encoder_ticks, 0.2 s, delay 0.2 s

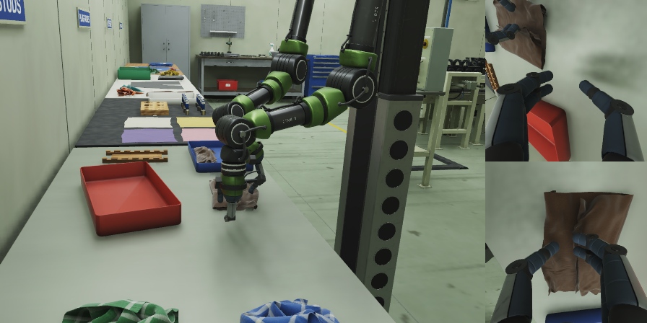R joints -41 10 66 24 -104 41, 348 58 862, 6 0 -100, 100 -1 6, 20, tips 0 -19 146, 12 18 147, -12 18 146. L joints 13 0 80 -4 -79 -103, 439 231 877, 0 -59 -81, 0 81 -59, 40, tips 0 29 146, 12 -28 147, -12 -28 147. Torso joints 830. Base. Camera 637 1257 1316, -22 -93 -29, -98 21 4
1587,2164,2795,2319,867,2511,20,0,-19,146,12,18,147,-12,18,146,2196,2046,2958,2002,1151,881,40,0,29,146,12,-28,147,-12,-28,147,830,0,0,2048

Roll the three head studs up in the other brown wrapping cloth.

1639,2098,2881,2297,828,2472,21,0,-20,146,12,18,147,-12,18,146,2196,2046,2958,2002,1151,881,40,0,29,146,12,-28,147,-12,-28,147,830,0,0,2048
